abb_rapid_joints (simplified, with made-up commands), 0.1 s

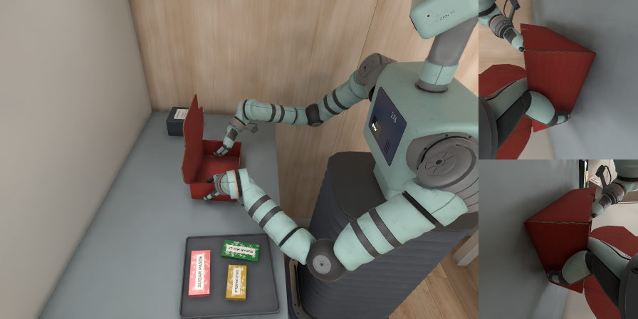R joints 26 28 -12 94 71 -71 -59, 558 -200 23, 63 -10 -77, 13 99 -3, 11, tips 12 26 104, 18 51 105, 3 49 105. L joints 42 20 -38 84 53 -58 -37, 572 20 22, 63 7 -77, -9 100 2, 10, tips 13 -25 104, 18 -48 105, 4 -48 105. Torso joints 290. Base. Camera 440 638 720, 3 -75 -66, -100 -6 2
T_ROB_R: MoveAbsJ [25.7,27.7,-11.6,93.7,70.9,-70.7,-59.4], v10, fine, tool0;
T_ROB_R: g_MoveTo 11.0;
T_ROB_R: Set_thumb [12.4,26.1,104.0];
T_ROB_R: Set_index [17.7,50.7,104.9];
T_ROB_R: Set_middle [3.2,48.7,105.4];
T_ROB_L: MoveAbsJ [42.5,19.6,-37.6,84.2,52.6,-58.4,-36.8], v10, fine, tool0;
T_ROB_L: g_MoveTo 10.3;
T_ROB_L: Set_thumb [12.8,-25.4,104.3];
T_ROB_L: Set_index [17.6,-48.2,105.0];
T_ROB_L: Set_middle [3.8,-48.5,105.1];
Set_torso [289.8];
Set_base [0.0,0.0,0.0];

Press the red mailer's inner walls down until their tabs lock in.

T_ROB_R: MoveAbsJ [24.6,27.2,-11.5,94.8,69.2,-68.9,-60.4], v50, fine, tool0;
T_ROB_R: g_MoveTo 10.0;
T_ROB_R: Set_thumb [12.8,28.6,103.5];
T_ROB_R: Set_index [17.7,51.1,105.0];
T_ROB_R: Set_middle [3.7,48.1,104.9];
T_ROB_L: MoveAbsJ [41.2,19.6,-37.2,85.5,50.1,-57.9,-36.7], v60, fine, tool0;
T_ROB_L: g_MoveTo 7.4;
T_ROB_L: Set_thumb [12.4,-25.2,104.2];
T_ROB_L: Set_index [17.6,-44.2,105.0];
T_ROB_L: Set_middle [3.8,-44.7,105.1];
Set_base [0.1,0.0,0.0];
